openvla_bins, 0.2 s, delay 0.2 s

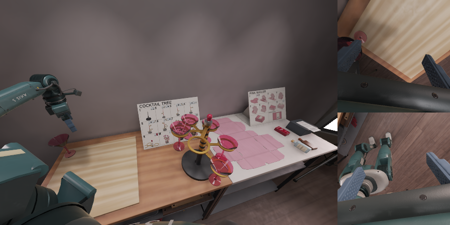R 305 171 85, 0 83 56, 90 24 -35, 110. L -485 53 561, 1 82 57, 69 41 -60, 110. Base. Head 25 34. Camera 661, 0 -83 -56

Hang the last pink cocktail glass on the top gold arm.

128 128 128 128 128 128 255 128 128 128 128 128 128 254 128 128 128 128 128
